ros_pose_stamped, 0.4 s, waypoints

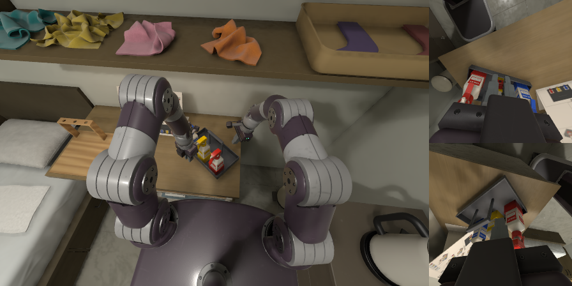R 500 -45 209, -1 30 -95, -92 -38 -11, 0. L 377 175 213, 0 1 -100, 53 85 1, 13. Base. Camera 13 8 920, 55 6 -84, 11 -99 0
right_pose: {position: {x: 0.4995, y: -0.0451, z: 0.2092}, orientation: {x: -0.826, y: 0.542, z: 0.090, w: 0.124}}
right_gripper: {position: 0.0000}
left_pose: {position: {x: 0.3768, y: 0.1752, z: 0.2125}, orientation: {x: -0.275, y: -0.961, z: -0.007, w: 0.002}}
left_gripper: {position: 0.0135}
base: {forward: 0.0000, left: 0.0000, turn_left: 0.000}

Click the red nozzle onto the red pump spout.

right_pose: {position: {x: 0.5353, y: 0.0226, z: 0.1832}, orientation: {x: -0.745, y: 0.638, z: 0.128, w: 0.147}}
right_gripper: {position: 0.0002}
left_pose: {position: {x: 0.3718, y: 0.0998, z: 0.2371}, orientation: {x: -0.331, y: -0.944, z: 0.003, w: 0.004}}
left_gripper: {position: 0.0000}
